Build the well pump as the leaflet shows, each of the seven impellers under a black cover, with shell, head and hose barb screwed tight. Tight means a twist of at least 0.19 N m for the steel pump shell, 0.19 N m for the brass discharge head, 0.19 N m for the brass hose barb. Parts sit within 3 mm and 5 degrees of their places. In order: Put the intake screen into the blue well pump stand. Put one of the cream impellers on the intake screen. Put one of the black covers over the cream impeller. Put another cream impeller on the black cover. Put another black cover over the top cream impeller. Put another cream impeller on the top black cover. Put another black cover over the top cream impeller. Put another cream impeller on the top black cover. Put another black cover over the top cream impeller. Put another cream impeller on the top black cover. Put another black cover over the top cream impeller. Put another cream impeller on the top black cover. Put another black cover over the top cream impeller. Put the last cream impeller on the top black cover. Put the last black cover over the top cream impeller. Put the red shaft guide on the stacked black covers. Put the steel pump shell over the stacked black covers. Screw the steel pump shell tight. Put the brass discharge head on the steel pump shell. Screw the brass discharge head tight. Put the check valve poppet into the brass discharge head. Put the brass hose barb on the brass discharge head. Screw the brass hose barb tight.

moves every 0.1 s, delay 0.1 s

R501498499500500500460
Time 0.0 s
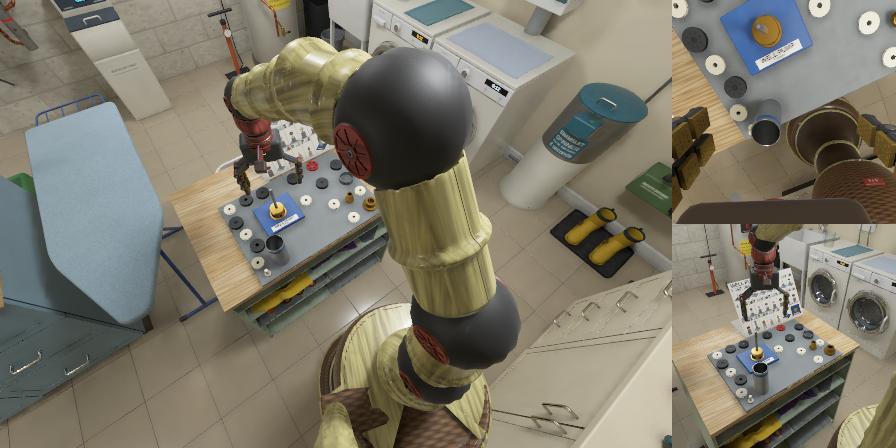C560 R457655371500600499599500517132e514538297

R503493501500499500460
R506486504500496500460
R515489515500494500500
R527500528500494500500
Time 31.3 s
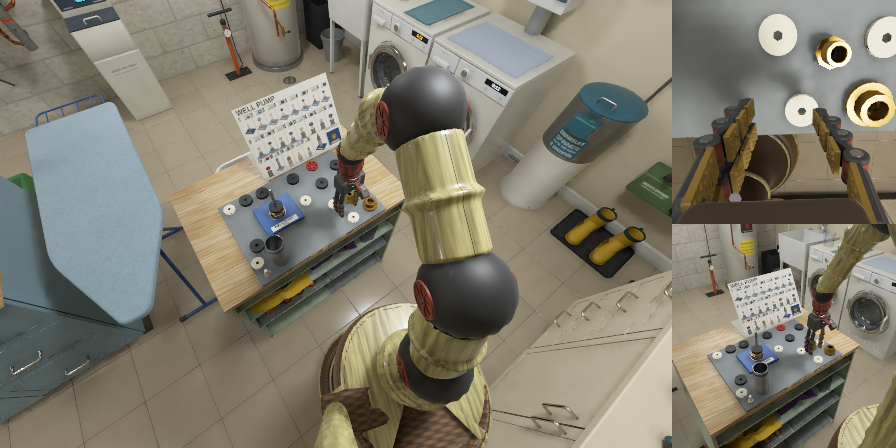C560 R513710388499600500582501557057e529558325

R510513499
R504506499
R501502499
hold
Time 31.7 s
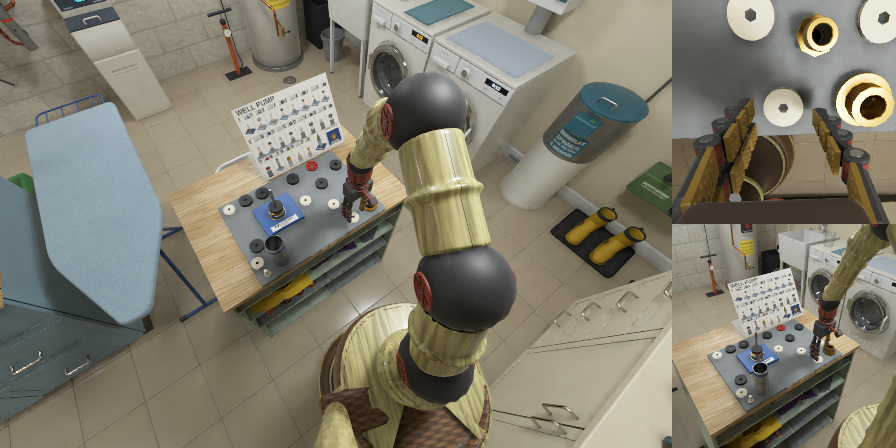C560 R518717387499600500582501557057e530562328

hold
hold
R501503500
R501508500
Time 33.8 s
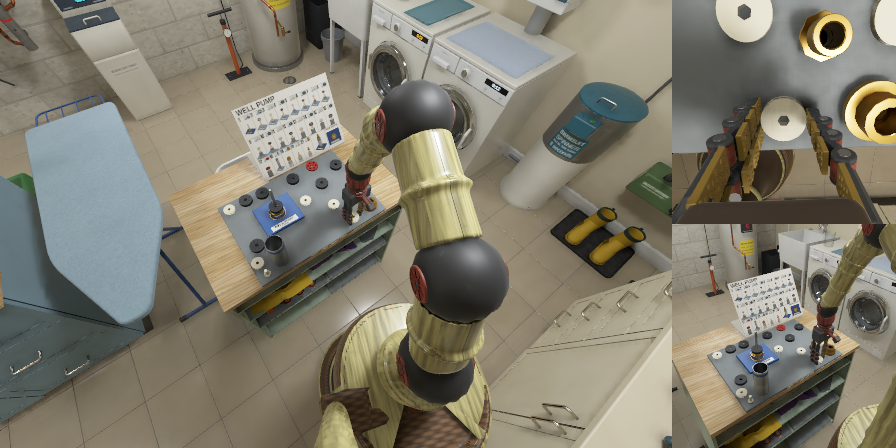C560 R518725388500600500582500557043e529567332

hold
R501494499
R499487499500501500500
R488476500500504500500
R475467501500506500500
R463461501500508500500
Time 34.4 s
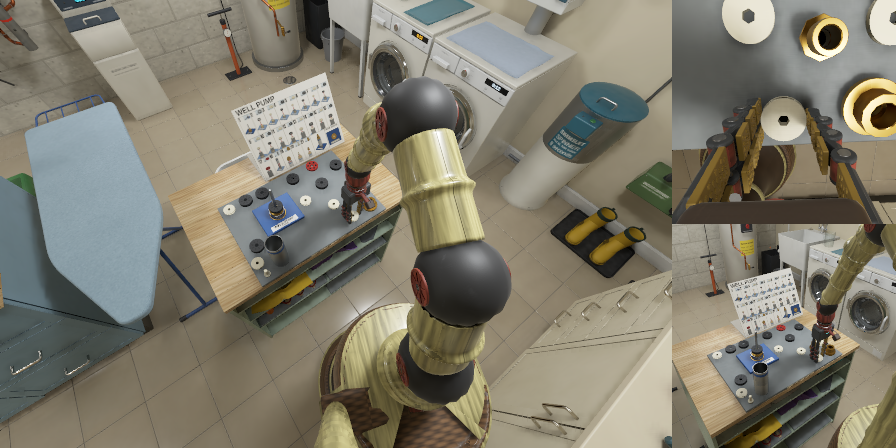C560 R516721388500600500584500555043e529564329

R457460501500508501500
R454460502500508501500
R454462502499508501500
R454462502499508501500
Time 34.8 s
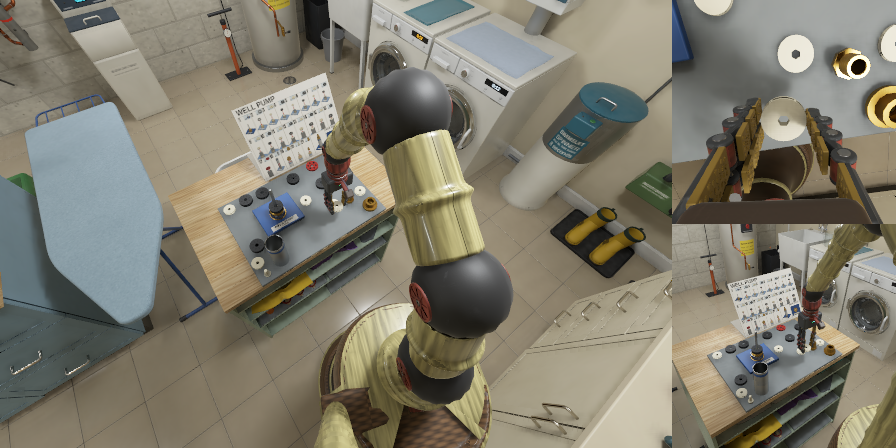C560 R500705389500600501589499545043e522557322

R454464501499508501500
R452464501500508501500
R451466501500509501500
R450467502500509501500
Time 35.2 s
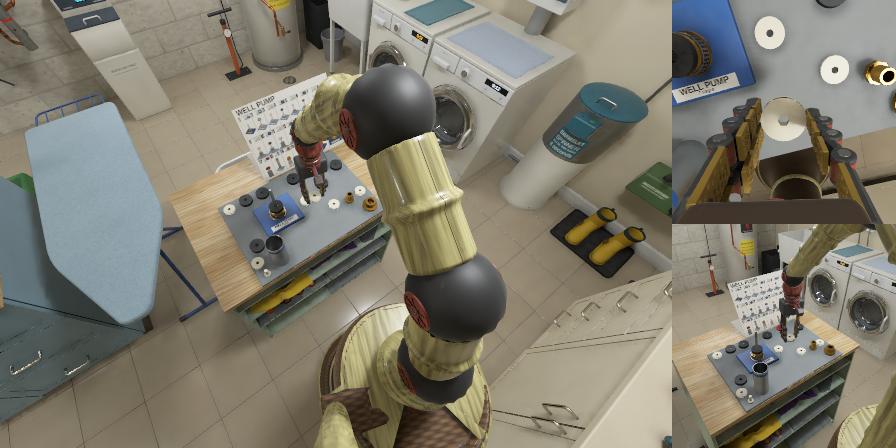C560 R480690390500600500594500534043e515553317

R450470502500508501500
R448474502500508501500
R449481502500508501500
R459497502500508501500
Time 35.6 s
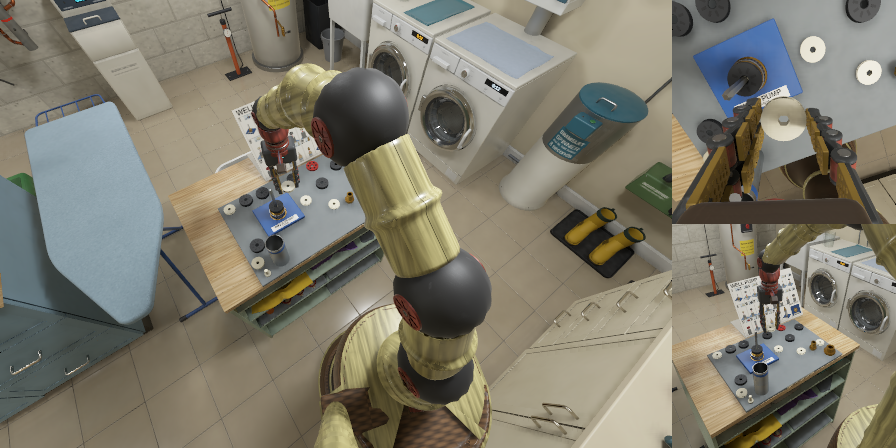C560 R458678392500600500598500522043e507553316

R473512500500508501500
R488514499
R498506500
R503500499500500501500
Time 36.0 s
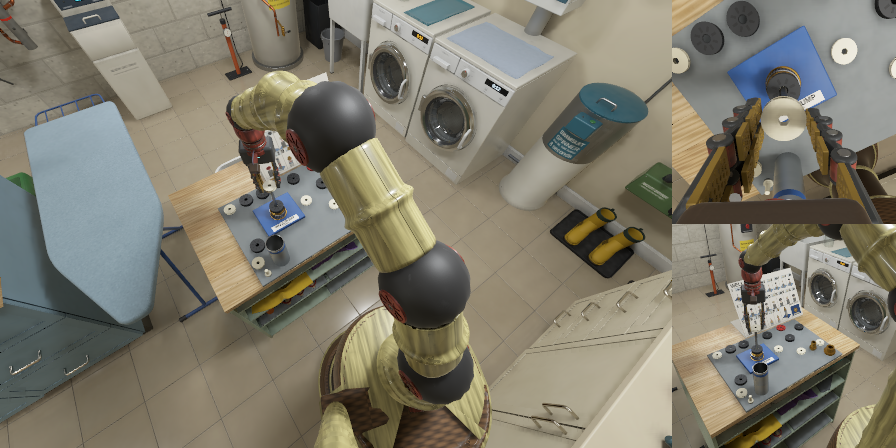C560 R446680392500600500599500512043e500558318

hold
hold
hold
Re494502507
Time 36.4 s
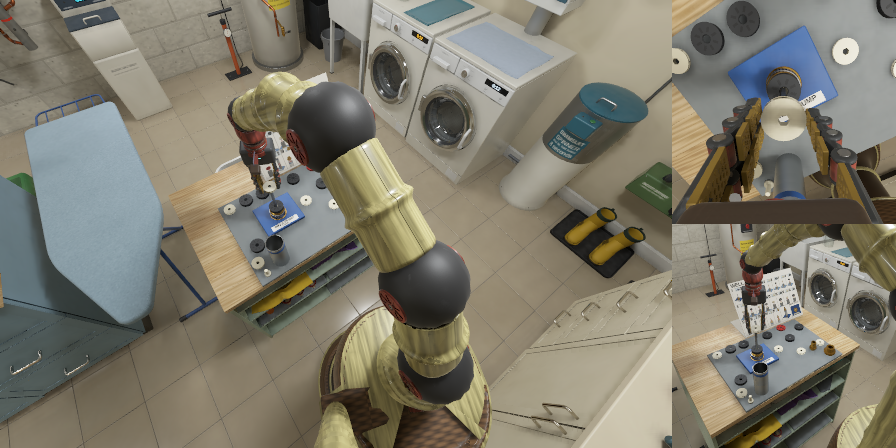C560 R446681392500600500599500512043e500559318

hold
R502500499
R502503499
R502506499
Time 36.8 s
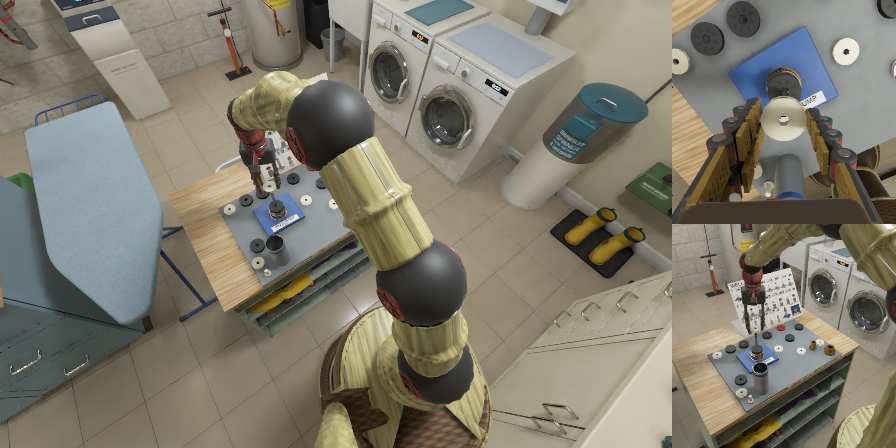C560 R446681392500600500599500512043e500558318

R501507499
R501506499
R501505499
R501509499
